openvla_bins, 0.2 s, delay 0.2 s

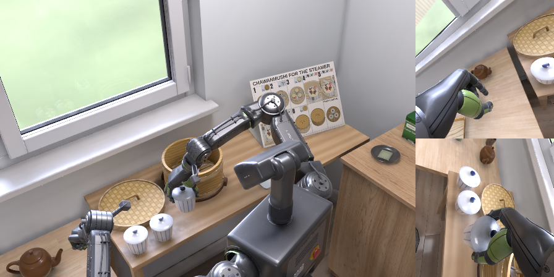R -80 203 1618, 25 70 67, -97 19 17, 69, tips 16 6 124, 25 90 126, 6 89 125, -10 41 58, -21 40 53. L -342 332 1375, 5 80 60, 76 36 -55, 7, tips 15 -31 124, 15 -62 126, 7 -44 74, -10 -40 66, -21 -39 59. Base. Camera 1263, -5 -80 -60

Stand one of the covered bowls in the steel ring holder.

125 88 135 128 142 139 143 128 128 128 128 128 128 128 128 128 128 128 128 128 129 127 128 128 128 128 128 128 19 128 128 128 128 128 128 128 128 128 128 128 128 128 128 128 128 128 128
